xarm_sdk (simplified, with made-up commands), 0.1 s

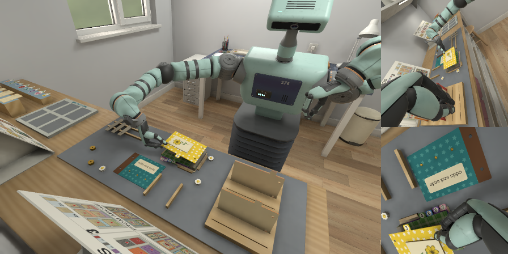R 566 -293 890, -30 92 -27, 14 -23 -96, 0, tips 13 34 103, 17 42 105, 3 41 105. L 383 126 1053, 0 0 -100, -54 84 0, 0, tips 12 -34 104, 18 -42 105, 4 -41 105. Base. Camera 979 37 1345, -72 -38 -58, -48 88 2
right.set_servo_cartesian([566.4, -293.2, 889.7, -105.5, -3.5, 19.1])
right.set_gripper_position(0)
right.move_thumb(13.0, 34.4, 103.4)
right.move_index(17.2, 41.8, 104.8)
right.move_middle(2.5, 40.7, 104.8)
left.set_servo_cartesian([383.5, 125.9, 1052.8, 179.9, -0.2, -147.7])
left.set_gripper_position(0)
left.move_thumb(12.3, -34.3, 104.2)
left.move_index(18.0, -42.0, 105.3)
left.move_middle(3.5, -40.8, 104.9)
base.move(0.0, 0.0, 0.0)

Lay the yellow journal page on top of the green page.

right.set_servo_cartesian([567.0, -293.1, 883.9, -105.5, -3.5, 19.1])
right.move_thumb(16.3, 64.3, 85.4)
right.move_index(15.3, 20.2, 91.8)
right.move_middle(4.7, 28.8, 97.9)
left.set_servo_cartesian([383.5, 126.1, 1052.7, 180.0, -0.2, -147.7])
left.move_thumb(13.3, -38.2, 103.0)
left.move_index(18.0, -39.4, 104.3)
left.move_middle(3.6, -40.1, 104.5)
